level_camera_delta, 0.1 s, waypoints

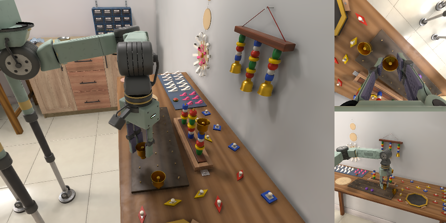R -62 378 402, 0 100 0, -81 0 59, 33. Base. Camera 468, 1 54 84, 100 -1 0

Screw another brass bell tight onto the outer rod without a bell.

R519484543500396500494 B500500500
